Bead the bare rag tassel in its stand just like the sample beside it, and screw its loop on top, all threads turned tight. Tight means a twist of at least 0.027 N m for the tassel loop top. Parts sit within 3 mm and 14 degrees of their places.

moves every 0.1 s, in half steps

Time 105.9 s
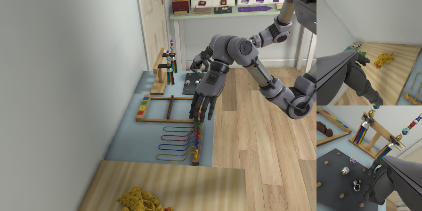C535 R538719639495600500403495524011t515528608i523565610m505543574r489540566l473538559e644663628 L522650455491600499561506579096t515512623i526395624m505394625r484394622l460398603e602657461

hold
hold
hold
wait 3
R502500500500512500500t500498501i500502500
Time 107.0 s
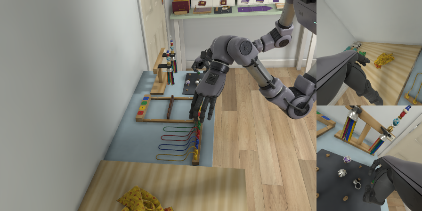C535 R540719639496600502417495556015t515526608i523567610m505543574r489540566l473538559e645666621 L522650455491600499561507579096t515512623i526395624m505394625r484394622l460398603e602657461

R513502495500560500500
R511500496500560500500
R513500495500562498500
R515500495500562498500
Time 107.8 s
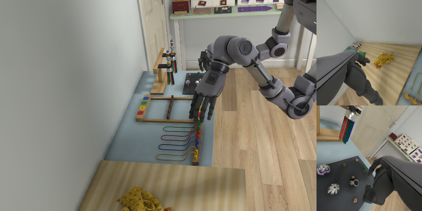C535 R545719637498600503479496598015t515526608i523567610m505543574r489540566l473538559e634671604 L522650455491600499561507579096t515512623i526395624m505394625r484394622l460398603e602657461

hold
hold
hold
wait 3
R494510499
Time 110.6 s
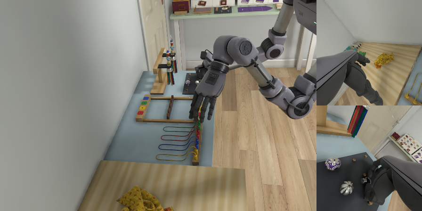C535 R540731636499600504476496597008t516529607i522561609m505543570r489540562l473538556e628671600 L522650455491600499561507579096t515512623i526395624m505394625r484394622l460398603e602657461

Rt500504499m500500497l500500498
R502494500500498500500i499495498m500500497r500500497l500500498
R502486500500492500500t501505499i500494498m500500497l500500498
R504482501500480500500t501503499i500496498m500500497r500501498l500501498
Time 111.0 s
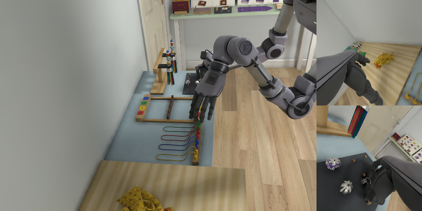C535 R541730636499600504475496597008t515530608i522561610m505543567r489540559l473538554e629671600 L522650455491600499561507579096t515512623i526395624m505394625r484394622l460398603e602657461

R509484502500466500500m500501498
R513490504500454500500r500501499l500501499
R515494503498450500500m500501500
R515498503498448500500
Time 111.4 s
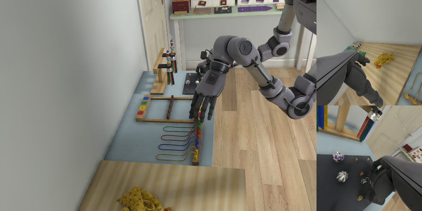C535 R543727636498600503446496584008t515529608i522560610m505544564r488542557l473539553e639671606 L522650455491600499561506579096t515512623i526395624m505394625r484394622l460398603e602657461

R513500504500448500500
R513502504500448502500t501504499i500495497r500501500
R511504502498450502500t501503499i500496498
R509510502498462500500t501504499
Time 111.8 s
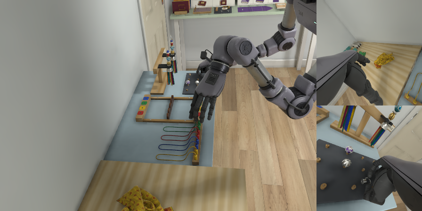C535 R546728637496600502418496558008t515529608i522560610m505545565r488542557l473539552e648668616 L522650455491600499561506579096t515512623i526395624m505394625r484394622l460398603e602657461

R506516501500476500500t501503499m500500499l500501499
R504518501500488500500
R502514500m500500501
Rm500500501l500500501
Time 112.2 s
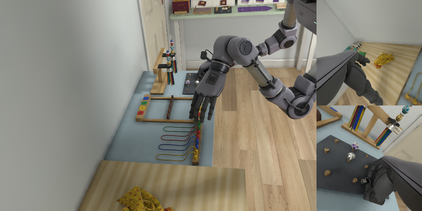C535 R546731637496600501412496548008t515529608i522560610m505545564r488543557l472540552e650667618 L522650455491600499561506579096t515512623i526395624m505394625r484394622l460398603e602657461

hold
Ri500497498
hold
Rt500503500i500498499
Rt500501500i500499500
Rt500499500i500500501
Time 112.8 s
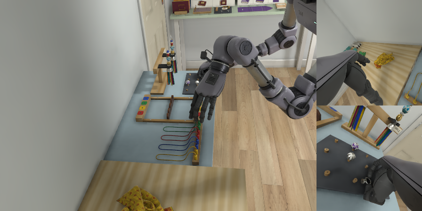C535 R546731637496600501412496548009t515529608i522561610m505545565r488543557l472540553e650667618 L522650455491600499561506579096t515512623i526395624m505394625r484394622l460398603e602657461

Ri500501500
Rt500499500
Rt500499500i500502500
Rt500496500i500504500
Rt500494501i500505500
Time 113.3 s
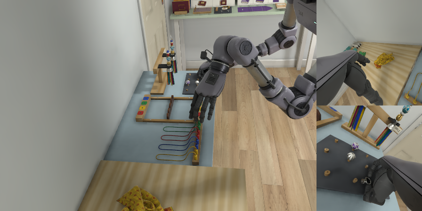C535 R546731637496600501412496548011t515527608i522562610m505545565r488543557l472540553e650667618 L522650455491600499561506579096t515512623i526395624m505394625r484394622l460398603e602657461

Rt500495500i500503500
Rt501496500
hold
hold
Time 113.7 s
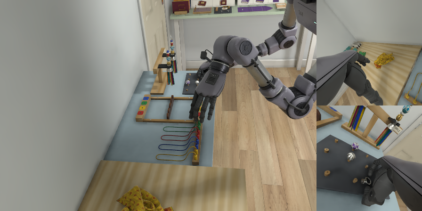C535 R546731637496600501412496548019t516521607i523566610m505545565r488543557l472540553e649667618 L522650455491600499561507579096t515512623i526395624m505394625r484394622l460398603e602657461

R500492500t500500501i500499500m500499509r500497509l501498507
R500482500t500504501
R500468502498498500500t500505501
R501460504494492501500t500505500
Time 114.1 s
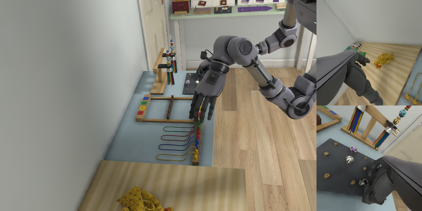C535 R546726637496600500412496547014t516525609i523565610m505543574r489540566l473538559e650666620 L522650455491600499561507579096t515512623i526395624m505394625r484394622l460398603e602657461

R503472514482478503500t500500499i500499500
R504490522470464504500t500502499i500496499m500500499r500501499l500500499
R503498524466458502500t500501500i500501500m500500501r500501500l500499500
R503500524466458502500i500499499m500500501l500499500
